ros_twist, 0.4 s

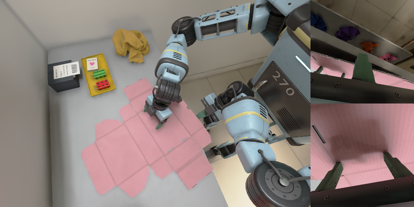R 539 -153 17, 27 7 -96, -25 97 0, 90. L 337 -89 21, 52 -3 -86, -17 98 -13, 0. Base. Camera 629 43 646, -18 -38 -91, -94 34 5

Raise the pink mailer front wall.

right_twist: {linear: {x: 0.001, y: -0.002, z: -0.002}, angular: {x: 0.00, y: 0.00, z: 0.00}}
right_gripper: {position: 0.090}
left_twist: {linear: {x: 0.081, y: 0.027, z: 0.086}, angular: {x: -0.36, y: -0.02, z: -0.18}}
left_gripper: {position: 0.000}
cmd_vel: {linear: {x: 0.000, y: 0.000}, angular: {z: 0.000}}
